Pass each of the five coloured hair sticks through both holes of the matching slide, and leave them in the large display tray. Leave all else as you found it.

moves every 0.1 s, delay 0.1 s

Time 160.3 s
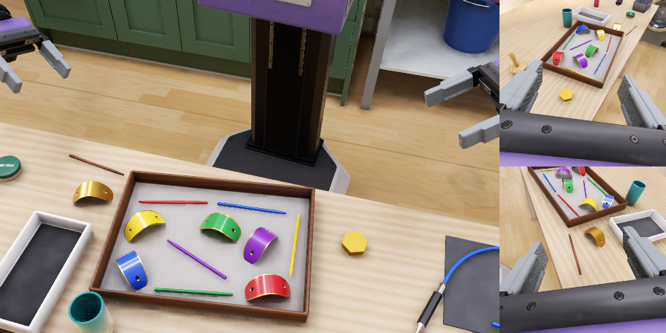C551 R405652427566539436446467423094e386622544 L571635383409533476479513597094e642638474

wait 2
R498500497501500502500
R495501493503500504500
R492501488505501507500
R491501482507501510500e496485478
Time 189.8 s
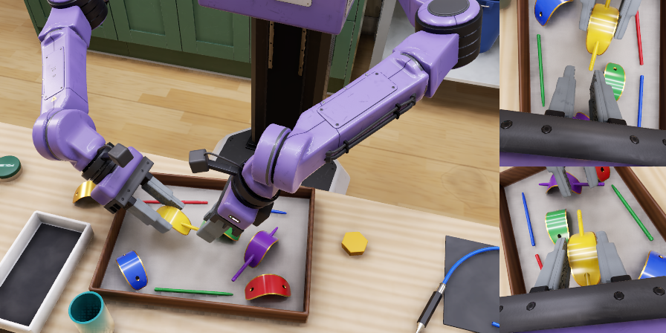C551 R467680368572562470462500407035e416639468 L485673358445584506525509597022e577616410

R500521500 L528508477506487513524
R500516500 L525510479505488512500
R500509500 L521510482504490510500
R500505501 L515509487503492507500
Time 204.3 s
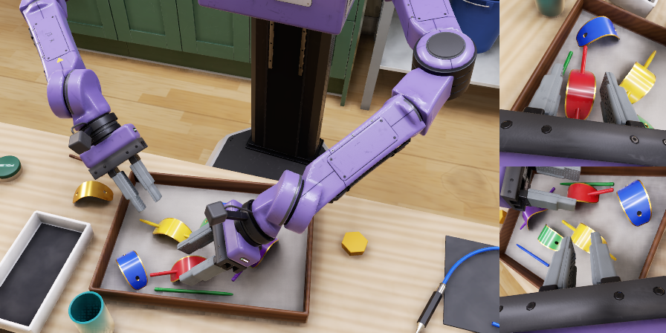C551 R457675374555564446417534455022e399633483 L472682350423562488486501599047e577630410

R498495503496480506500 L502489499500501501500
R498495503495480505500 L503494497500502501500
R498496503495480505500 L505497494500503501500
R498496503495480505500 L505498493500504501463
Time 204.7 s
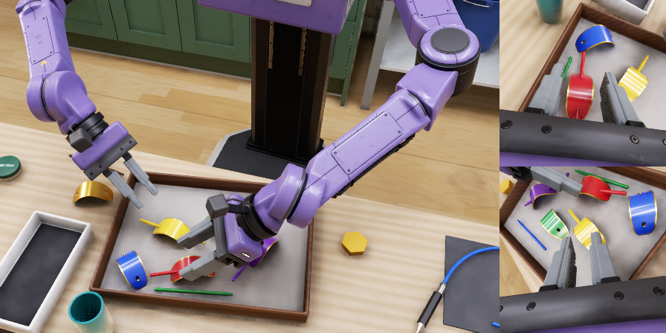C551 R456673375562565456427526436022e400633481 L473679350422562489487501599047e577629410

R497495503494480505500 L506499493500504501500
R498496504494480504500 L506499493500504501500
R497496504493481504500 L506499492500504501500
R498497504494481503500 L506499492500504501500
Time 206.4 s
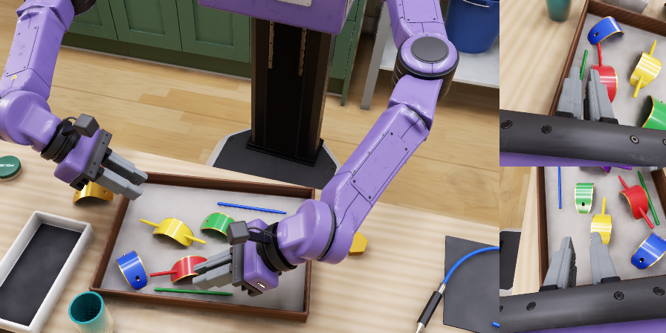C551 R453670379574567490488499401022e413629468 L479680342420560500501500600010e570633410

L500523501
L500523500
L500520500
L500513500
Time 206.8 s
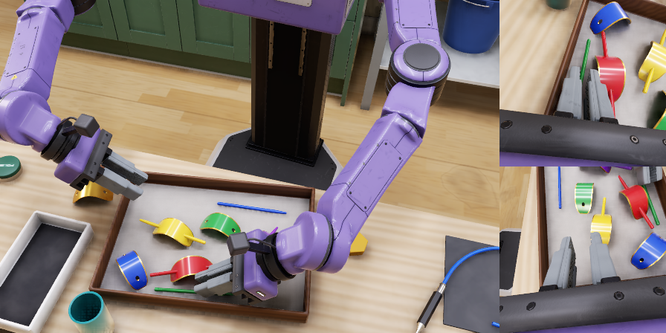C551 R453670379574567490487499401022e413629468 L479688342420560500501500600010e567636411

L500506500
L500502500
hold
L500500500500500500497
hold
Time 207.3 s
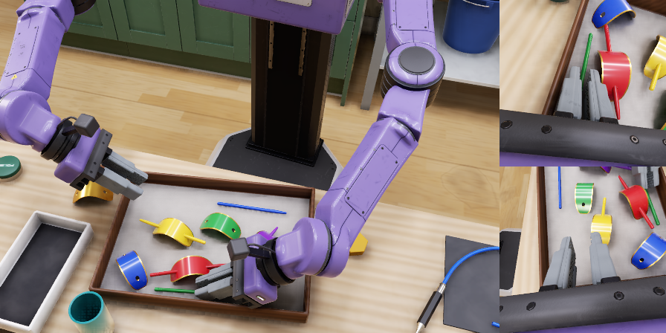C551 R453670379574567490487499401022e413629468 L479690342420560500501500600010e566638411

hold
L500500500500500500497
hold
hold
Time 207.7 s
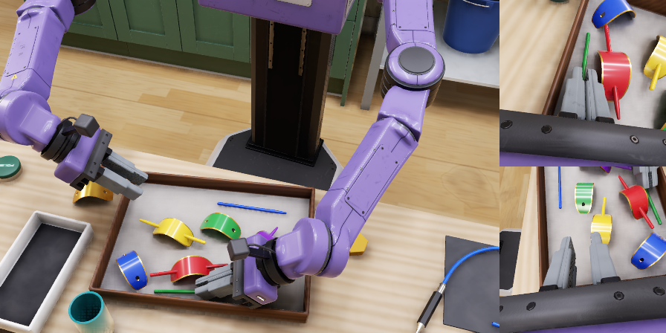C551 R453670379574567490487499401022e413629468 L479690342420560500501500600005e566638411

L500500500500500500508
hold
hold
hold
hold
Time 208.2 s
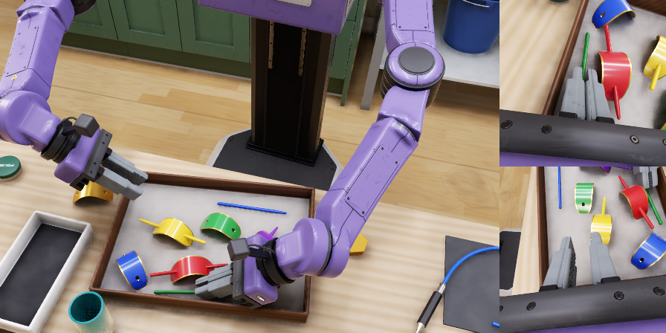C551 R453670379574567490487499401022e413629468 L479690342420559500501500600005e566638411

L500492500500500500490
L500483500
L500474500
L500473503
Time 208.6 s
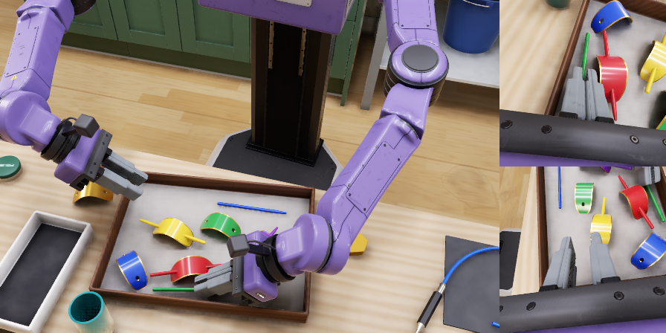C551 R453670379574567490487500401022e413629468 L479686342420560500500500600005e567637411

L497477513500501500500
L495484526500502500500
L491489542501504500500e532488501
L489492554501505500500
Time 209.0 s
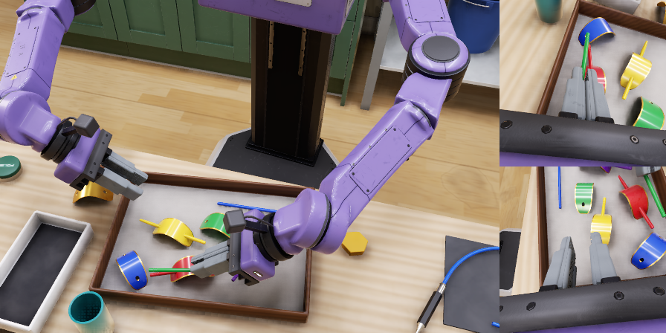C551 R453670379574567490487500401022e413629468 L477679348420560501502501600005e574632410

L487495561500506500500
L486499562500506501500
L487503558500506501500
L489506552501505501500
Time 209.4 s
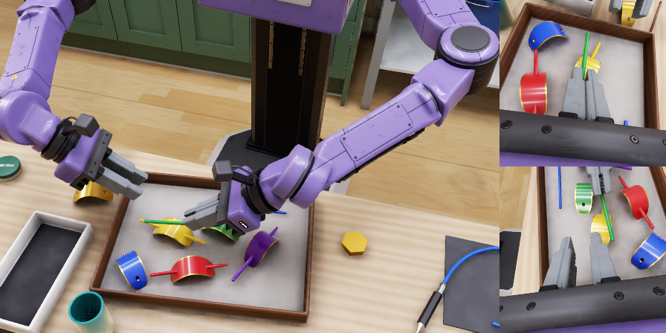C551 R453670379574567490488500401022e413629468 L473677369420559506508501600005e585629411

L492507541501504500500
L494507529
L496511515
L498517506
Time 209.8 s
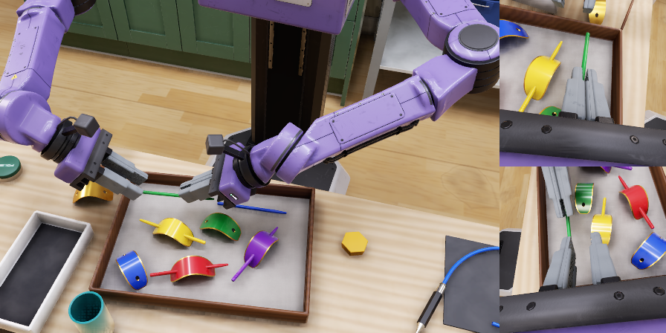C551 R453670379574567490487500401022e413629468 L470680384420559510513500599005e588628412

L500522501
L500522500
L500518500
L500512500
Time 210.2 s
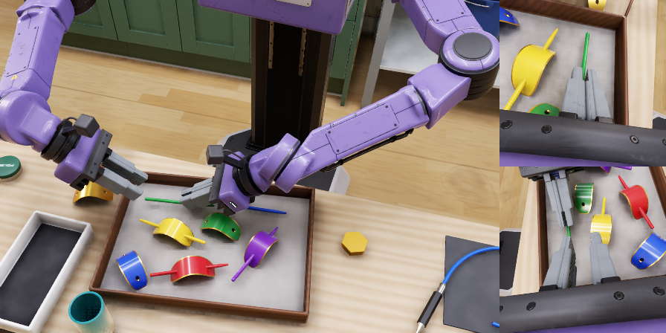C551 R453670379574567490487500401022e413629468 L470687384420559510513500599005e588632412

L500507500
L500503500500500500513
hold
hold
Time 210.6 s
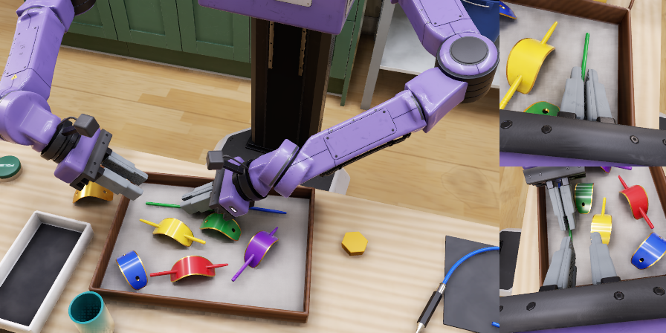C551 R453670379574567490487499401022e413629468 L469690384420559510513500599018e587634412

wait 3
R501502503 L500488500
R503506506 L502476499500501500500
R504511510 L508469494499504499500
R504515513500501500500 L516473488499508497500
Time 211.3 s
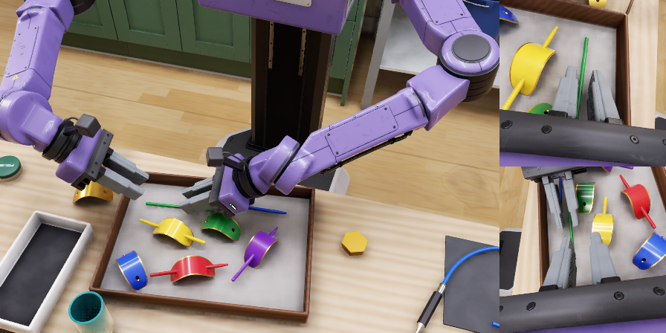C551 R454671380574567490488500401022e411630470 L470685384420559511513500599018e588631412

R505518514 L526483478499513496500
R504518513 L532493473499517495535
R504515509 L529501476500515496500
R503511507 L520503484500511497500
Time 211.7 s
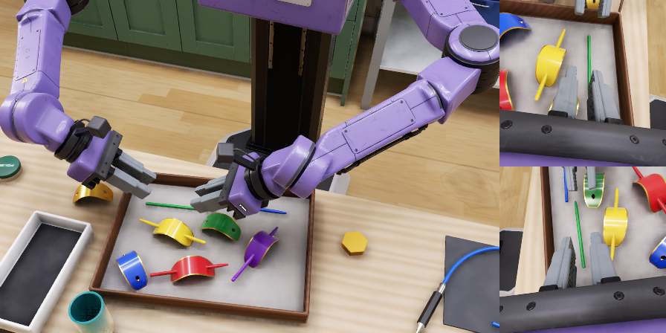C551 R455677384573567490486499401022e407633473 L478679377425563520527501596018e588629412

R501506504 L510502492
hold
L501500500500501500500
hold
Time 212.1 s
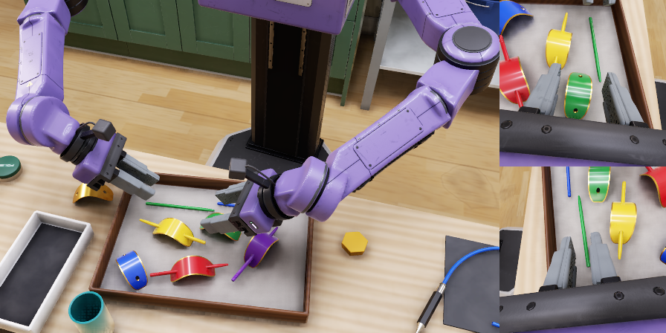C551 R456680386574567490486500401022e406634475 L483680373429565528536500593053e585629411

hold
hold
hold
R500507500 L499506500
R500516500 L500512500
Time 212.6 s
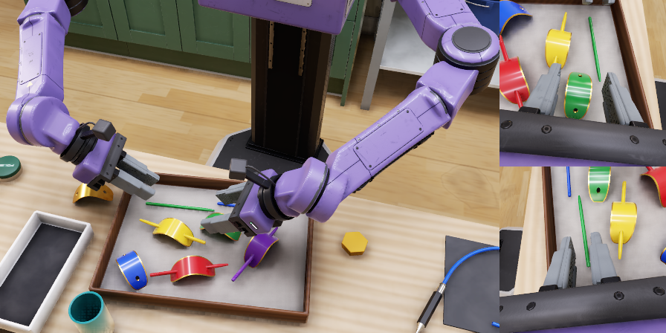C551 R456680386574567490487500401022e406634475 L483680373429564528537500593053e585629411

R500523500 L500517500
R500524500 L500517500
R500520500 L500514500
R500514500 L500509500
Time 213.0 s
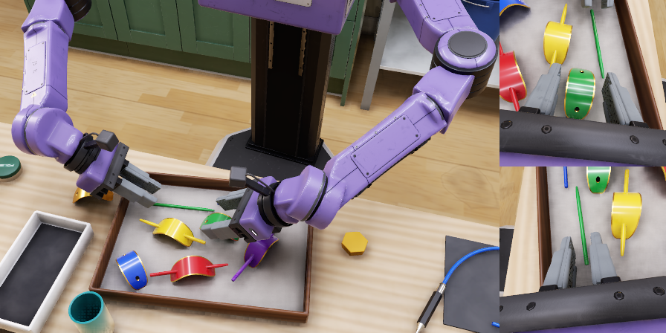C551 R456688386574567490487500401022e408638474 L483686373429564528537500593053e584632411

L500504500
hold
R500501501
R500501501500500500478 L500500500499500500460
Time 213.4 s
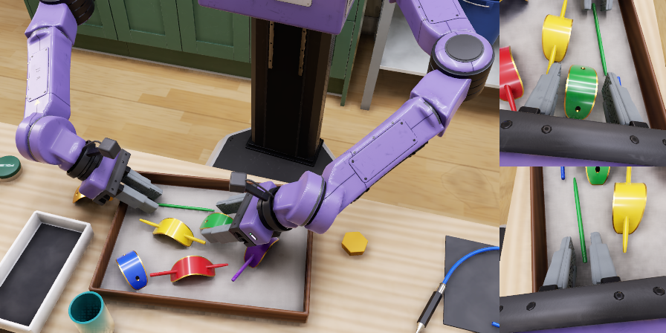C551 R456690386574567490487500401022e408639474 L483687373429564528537500593053e584633411

L500500500499500500460
L500500500500500500460
L500500499500500500490
L500500499500500500490
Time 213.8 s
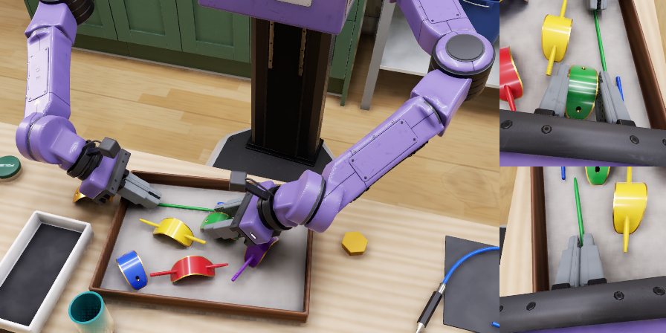C551 R456690386574567490487500401005e408639474 L483687373429565528537500593034e584633411

L500500500500500500490
hold
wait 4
R500492500 L500491500
R499482501500501500500 L502480500
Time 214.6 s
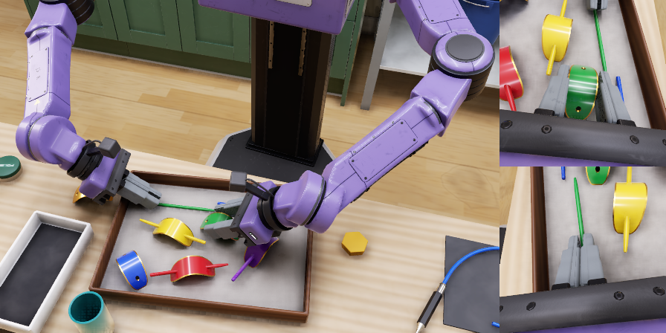C551 R456690386574567490487500401005e408639474 L483687373429565528537500593034e584633411

R492468508500504500500 L513466501e517480502
R482463518500509500500 L521461506500501500500
R471468529500514500500 L506471520
R466478536500517499500 L481487535
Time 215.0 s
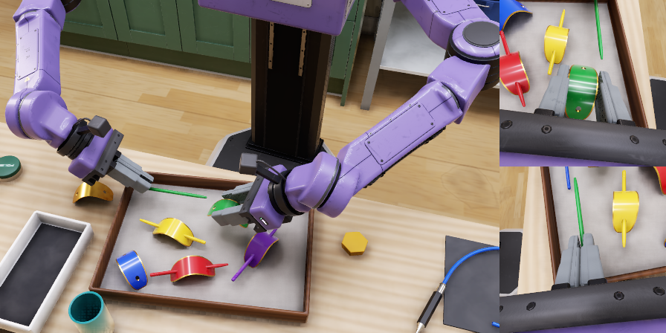C551 R452679390572567484479499402005e402635479 L488676374429565527536501593034e589627412

R469490531500515499500 L460501539
R478497522501510499500 L456507533500501500500
R489501511 L470507519
R497501503501502500500
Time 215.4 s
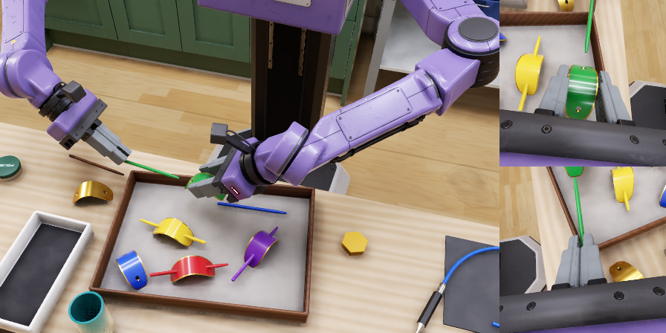C551 R442676401569567472463500407005e390633498 L475676387430565529538500593034e587626411

R500500500
L501499500
hold
hold
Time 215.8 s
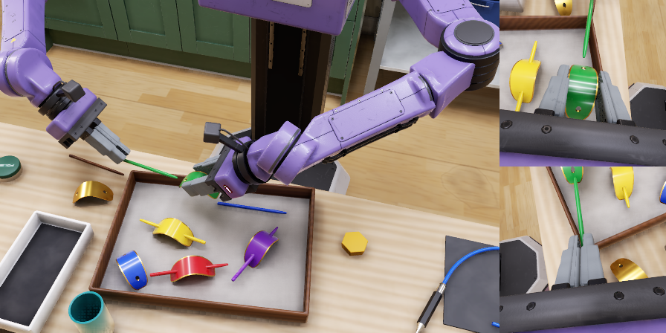C551 R441676401569567472462500408005e389633499 L474676388429565529538500593034e585626411

L500500500
R503500499
R507501498499499499500
R510501497499499498500
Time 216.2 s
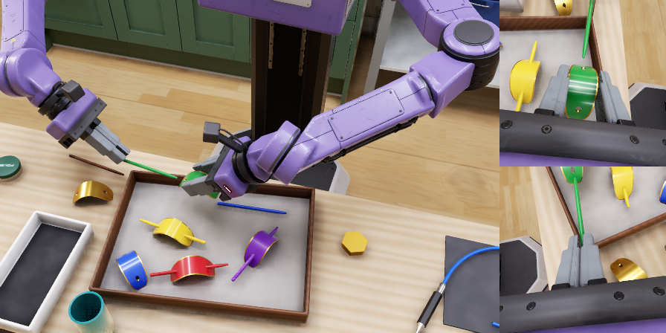C551 R442676401569567472462500408005e389633499 L474676388429565529538500593034e585626411

R511501496
R513500495
R517499493
R521499492
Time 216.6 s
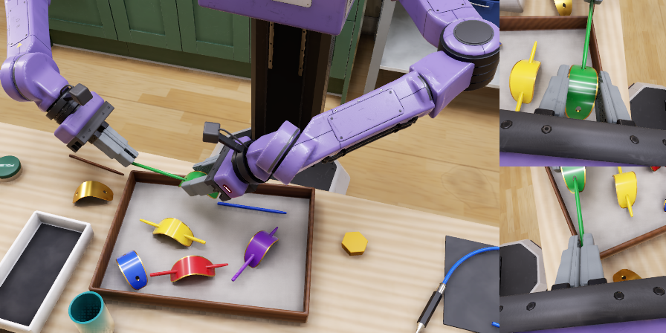C551 R446676399570565472462500407005e390634497 L474676388429565529538500593034e585626411

R522499491
R523500491
R521500492
R520500492
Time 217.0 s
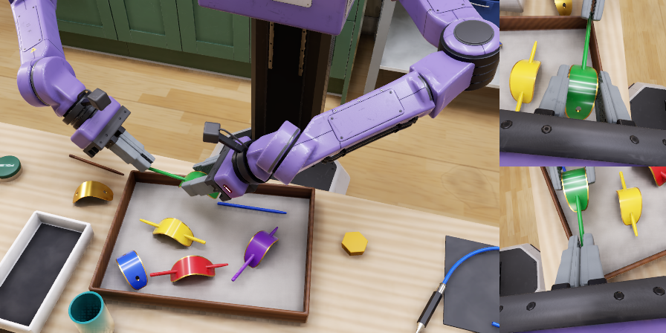C551 R454676396570566472463500407005e393635492 L474676388429565529538500593034e585626411

R519500492
R519500492
R519500493
R517499494
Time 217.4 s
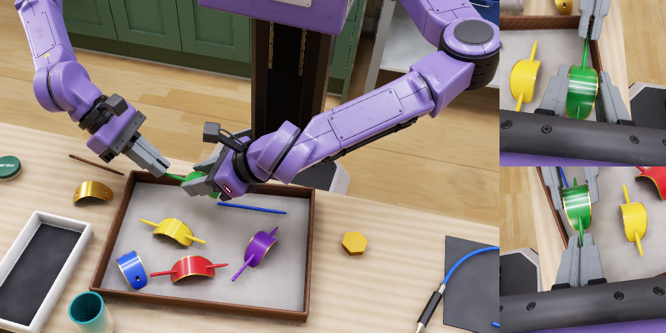C551 R461676393570566472463500407005e395635488 L474676388429565528538500593034e585626411

R514499495
R509499497
hold
R501500500
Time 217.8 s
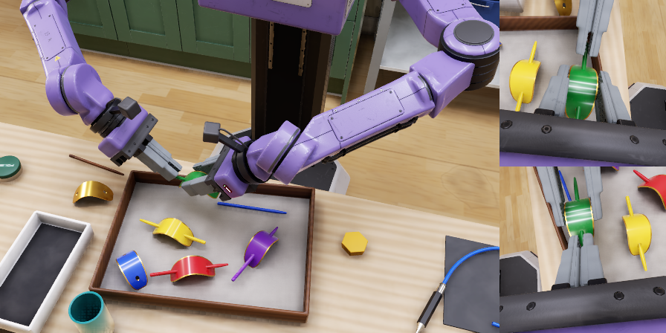C551 R466676391570566472462500407005e398635485 L474676388429565529538500593034e585626411

hold
hold
R500500500500500500517
hold
hold
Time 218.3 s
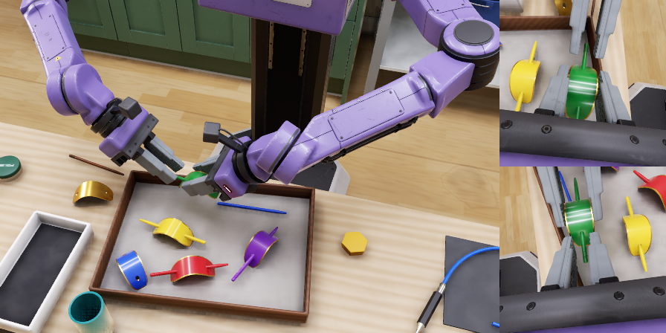C551 R466676391570565472462500407022e398635485 L474676388429565529538500593034e585626411

hold
R496497496500502500500 L498499500500499500500
R489491490500505499500 L494499499500496500500
R483488479499510499500 L489499497500492501500
R480488469499515498500 L484499496501488501500
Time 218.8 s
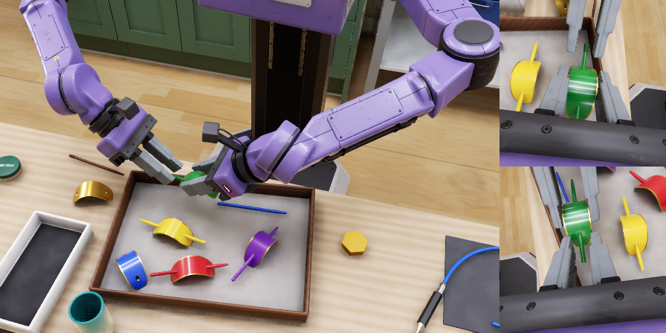C551 R465675389570565470460500408022e398635485 L473676387429565527536500593034e585626411

R482493461499518498500 L483504495501486501500
R484500456499519498500 L483513495500486501500
R487506454498519498524 L486522495500488501500
R488511454498519498500 L490525496500492501500
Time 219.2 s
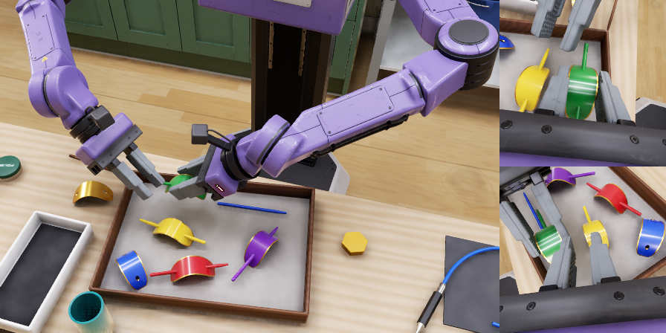C551 R458672376564563456442501418022e400634481 L467678386425564516521500598034e583626410

R489513456498519499500 L494523498500495500500
R489514459498518499500 L498516499
R492512466498515499500 L499510500
R494510475498511500500
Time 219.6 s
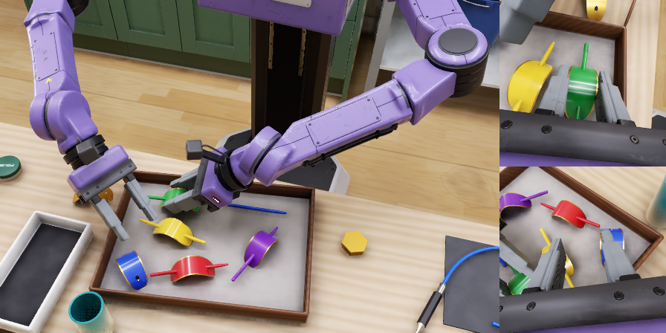C551 R453676360553561441425501434046e407636474 L464686385423563510513500599034e581629410

R496507485498507500500 L500502500500500500513
R498504493
hold
hold
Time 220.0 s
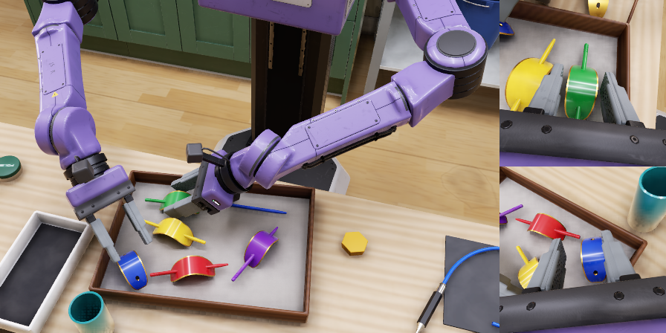C551 R452679353547560435419500442046e411638471 L464687385423563510513500599047e581630410

R500500500
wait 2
L500491501
L502482501
L513476501500501498500
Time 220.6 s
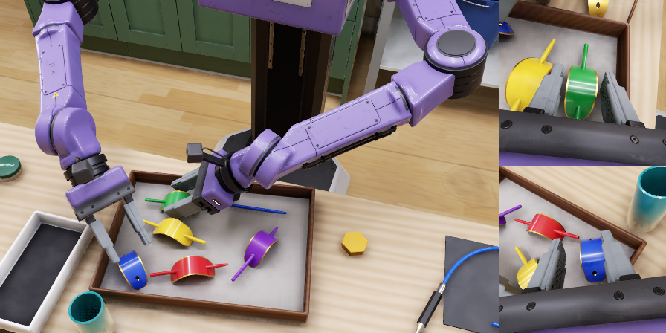C551 R452679353547559435419500442046e411638471 L464686385423563510513500599047e581629410

L528478502499502496500
L546486503499503493500
L556496504499504491471
L550503503499503492500
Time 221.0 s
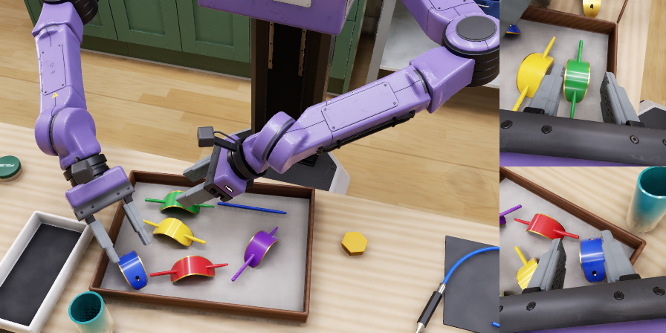C551 R451679353547559435419500442046e411638471 L472679385426567511515500599047e588624411

R500500500 L535505503499503494500
L517504502
hold
hold
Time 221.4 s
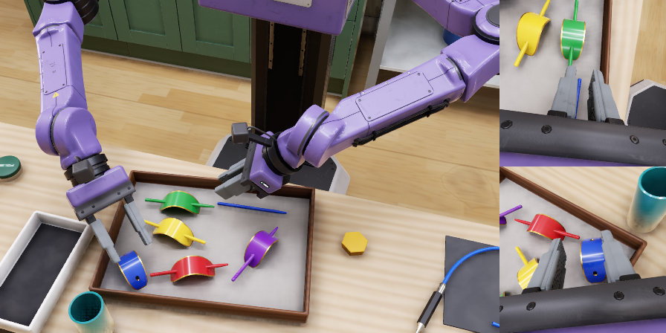C551 R452679353547559434419500442046e411638471 L487680386432572512518501598018e598621415

hold
hold
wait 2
R499501497500502500500 L500502500
R498504493500503500500 L500505500
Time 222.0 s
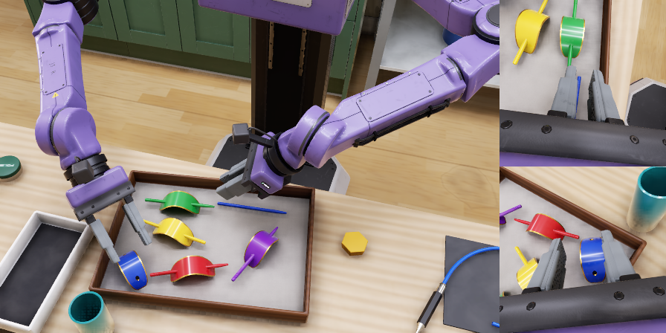C551 R452679353547559434419500442046e411638471 L487680386432573512518500598018e598621415

R498508492500504500500 L500511500
R498513493500503500500 L500516500
R498516495 L501520500
R499516498 L500520500e497506499
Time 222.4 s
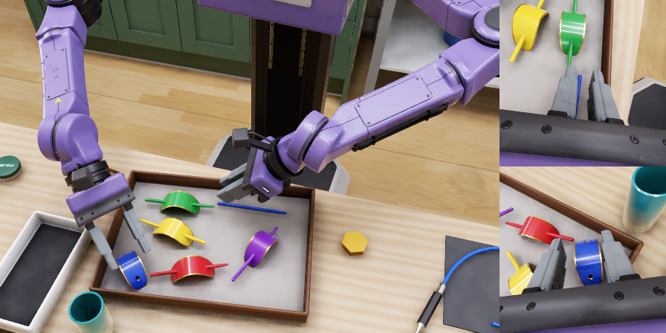C551 R451682351544559433416500445046e413639470 L487684386432573512519500598018e598623414

R500513500 L500517500e497505499
R499509500500501500500 L500512500e497504499
R500505500 Le500501500
hold
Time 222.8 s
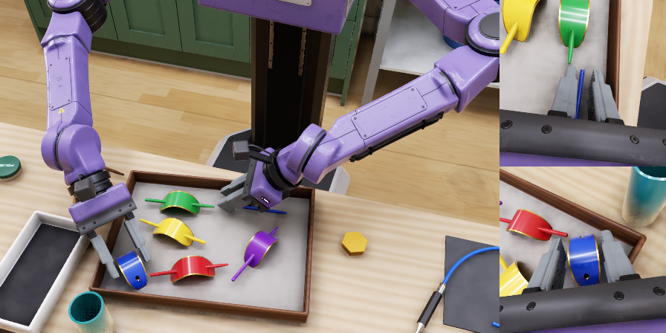C551 R450687350544559432416500446046e415641469 L487690386432573512518500598018e596625414

hold
R500499500499500500460 L500501500500500500482
R500500500499500500460
R500500500500500500466
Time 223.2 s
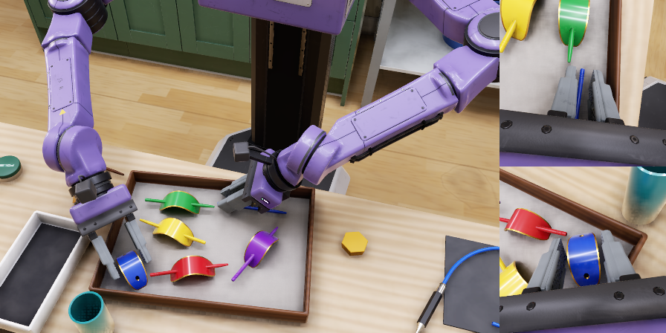C551 R451687350543559432416500446034e415641469 L487690386432573512518500598010e596625414

hold
hold
hold
R500491500 L500492500
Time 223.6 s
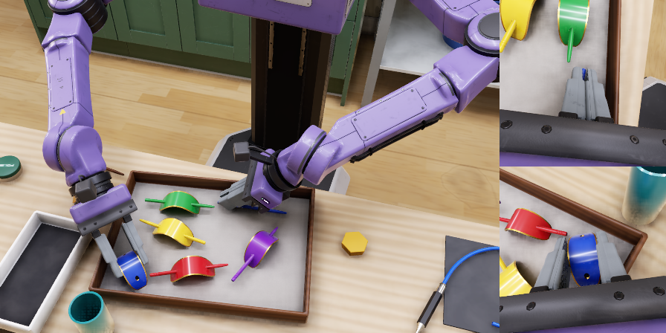C551 R450687350543559432416500446035e415641469 L487690386432572512518500598005e596625414

R500481501 L500481497501499500500
R503470508501503498500 L501469485504494500500
R506467518503506495500 L502465471507489499500
R511473528504509492500 L502470460510485499500
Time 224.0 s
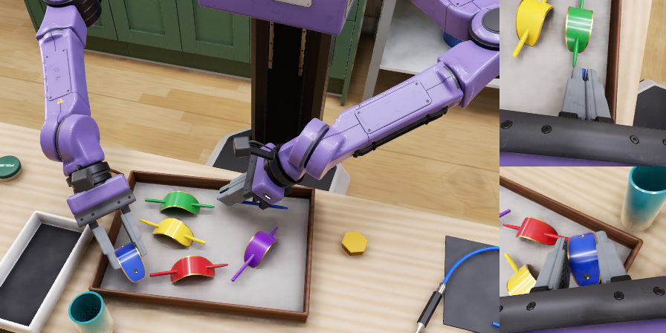C551 R451680351543559431415501448035e412638470 L487683383432572512514497599005e597622414

R514481534505511490500 L501478455511483499500
R517489535506513489500e476489523 L501486455511482500500
R518491534506513488500e481493520 L501489456511481501500
R519493530505514488500 L500491459511481502500
